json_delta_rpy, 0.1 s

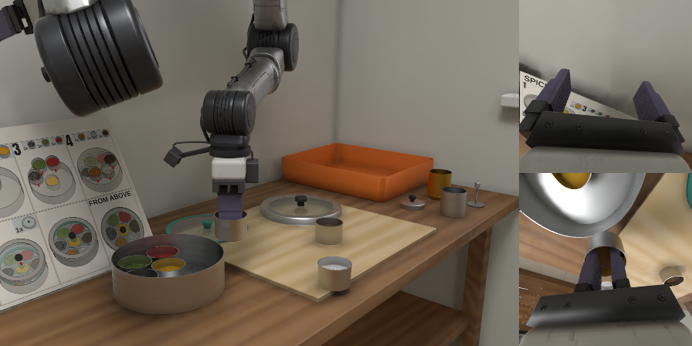R -15 -94 129, 0 0 -100, 60 -80 0, 17. L 281 80 441, 95 15 -27, 19 -97 12, 94. Base. Camera -601 572 429, 60 -76 -25, -79 -62 0

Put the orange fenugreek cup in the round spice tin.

{"right": {"position": {"x": 2.9, "y": 22.5, "z": -2.2}, "rotation": {"roll": 0.4, "pitch": 0.3, "yaw": 1.9}, "grip": 0.20}}
